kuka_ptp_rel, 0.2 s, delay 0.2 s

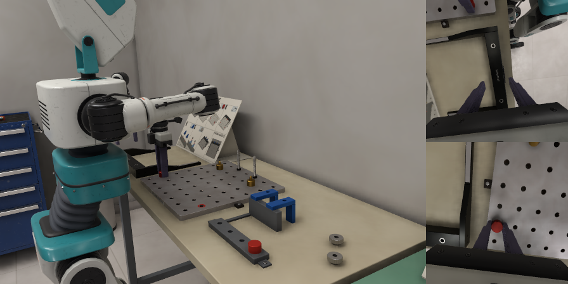R joints 92 -7 -98 93 -88 81 -77, 327 112 892, 0 1 -100, -6 -100 -1, 31. L joints 126 95 -112 135 -82 102 -51, 280 373 980, 0 0 -100, -100 3 0, 69. Torso joints 361. Base. Camera -185 -1121 1337, 50 83 -24, 85 -53 -5

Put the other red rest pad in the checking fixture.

R: PTP_REL {A1 0.13, A2 -0.07, A3 0.17, A4 -0.11, A5 0.16, A6 0.15, A7 -0.06}
R: GRIP(43.5)
